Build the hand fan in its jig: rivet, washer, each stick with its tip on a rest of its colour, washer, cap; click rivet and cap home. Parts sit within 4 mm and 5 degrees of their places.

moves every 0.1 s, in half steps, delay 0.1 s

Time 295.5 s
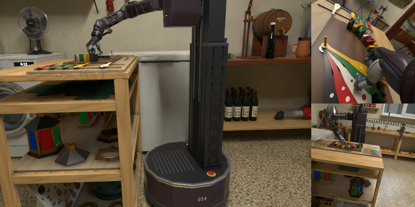C516 R413518586515599493453500412028t514510591i513565591m505537562r492534555l482533550e463449649

R500486498t499501499
R502470500498502500500t500502500
R504452504t500502500
R507444522500510500500
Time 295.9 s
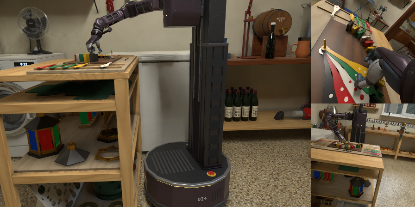C516 R413513586514599492453500412026t514512590i513565591m505537562r492534555l482533550e464447650

R513448543500518500500t499501500
R520462575500532498500
R526478603500544498500
R531492622500552500500
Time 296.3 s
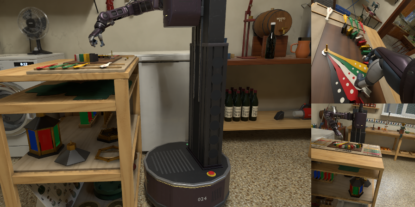C516 R417506602513599489433500425025t514514590i513565591m505537562r492534555l482533550e476445660

R534498630500554500500
R536498634500556500500
R536498634500556498500e612518533
R536502634500558498500e608522524
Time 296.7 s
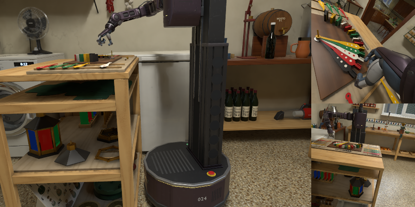C516 R423505628508598484411500455025t513514590i513565591m505537562r492534555l482533550e498447669

R534504634500558500500e597524516
R531514624502554500500e583516509
R529530613502548500500e562512504
R521546587502538498500e538506502
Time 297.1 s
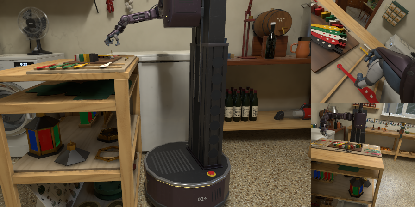C516 R429509652502598482401500489025t513514590i513565591m505537562r492534555l482533550e514450672

R513554559502526500500e512508499
R508548532502514500500e500500500
R503536512e492502498
R502522500e494498500
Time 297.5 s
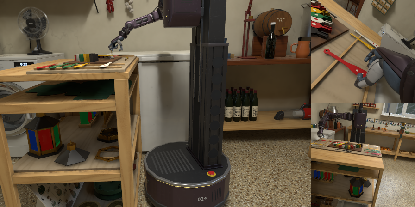C516 R430518658501598483400500498025t513514590i513565591m505537562r492534555l482533550e515451672

R498508496
hold
hold
hold
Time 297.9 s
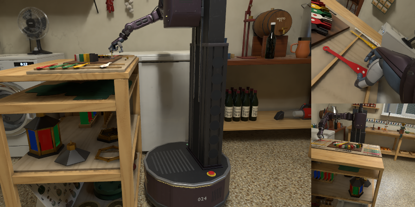C516 R430519658501599483400500497025t513514590i513565591m505537562r492534555l482533550e515451672

hold
hold
R500500496
R498500496
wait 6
R500512496t500504500i500495500
R500526496498500500500
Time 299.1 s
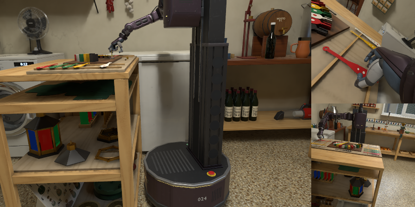C516 R430519658501599483400500497025t513514590i513565591m505537562r492534555l482533550e514451672

R500528496
R500520498t500502500i500495500
R500508496i500495500
Rt500502500
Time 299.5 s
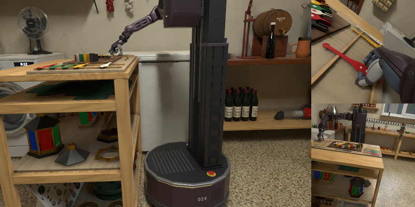C516 R430524658501598482400500497018t513518590i514559591m505537562r492534555l482533550e512451672

Rt501503500i501495500
Rt501504500i501495500
Rt501504500
Rt500500499i500499499
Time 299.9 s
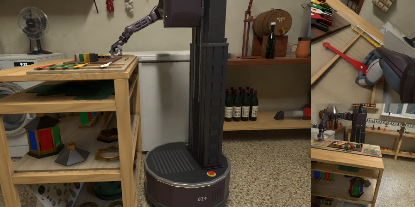C516 R430524657501598482400500497013t514520590i515554592m505537562r492534555l482533550e512450672

Rt500501499i500498499m500499499r500500499l501500499
Rm500500497r500500498l501501498
Rt500503499i500497499
R500498498r500500498
R500490498
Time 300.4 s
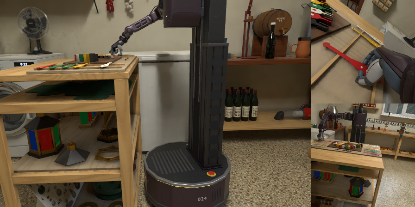C516 R430524657501598482400500497013t514521591i515555592m505537559r492534553l482534548e512451672

R500480498
R500466498
R502454496
R502452496
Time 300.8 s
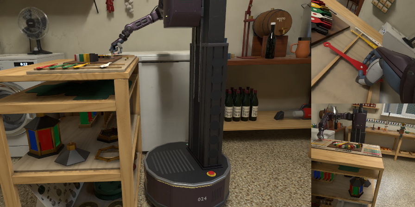C516 R430518657500598482400500497012t514521591i514555592m505537559r492534552l482534548e514450672

R500458498
R500474498
hold
hold
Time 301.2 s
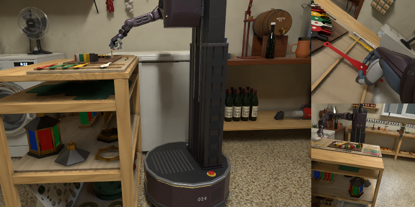C516 R430512657500598482400500497012t514521591i514555592m505537559r492534552l482534548e517450672

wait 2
R498492494500498500500
R495482486500494500500
R490468461502482500500
R484462431502468500500
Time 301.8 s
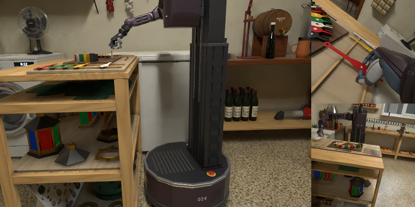C516 R429510656501598482400500495012t514521591i514555592m505537559r492534552l482534548e516450672

R474468393500450500500
R466482366500436500500
R461492348500428500500
R461498342500426500500
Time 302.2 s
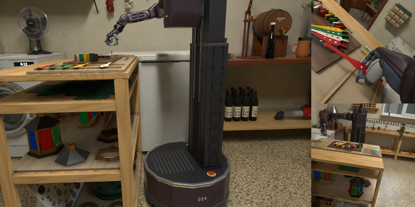C516 R424505632508599485410500456012t514521591i514555592m505537559r492534552l482534548e502448670

R460498338500424500500t499501500m500500499r500501499l500500499
R460500338500424500500
R463500340500424500500
R465502348500428500500
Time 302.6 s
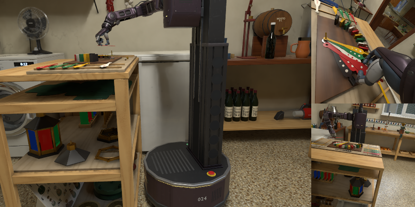C516 R416505601515599491444501417012t514521591i514555592m505537558r492535552l482534547e476445660

R471506374500440500500
R478510403498454500500e417490425
R489514443498472502500e451488451
R494512470
